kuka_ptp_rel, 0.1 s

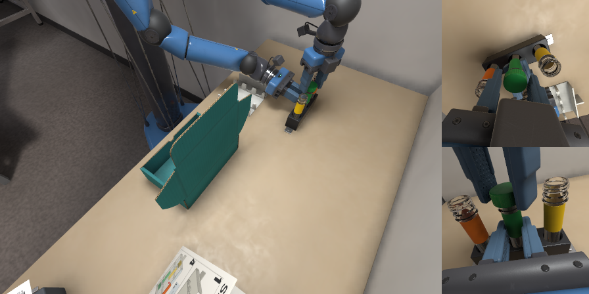R joints -35 14 59 -94 -36 -76, 635 20 76, 98 -2 -21, -2 -100 0, 23. L joints -19 42 55 0 -97 -16, 638 20 135, 1 0 -100, -57 -82 0, 42. Torso joints 735. Base. Camera 731 -566 617, -33 43 -84, 82 58 -3

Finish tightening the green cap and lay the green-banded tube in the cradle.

R: GRIP(10.0)
L: PTP_REL {A1 0.00, A2 -0.03, A3 0.06, A4 0.00, A5 -0.03, A6 0.00}
L: GRIP(23.9)
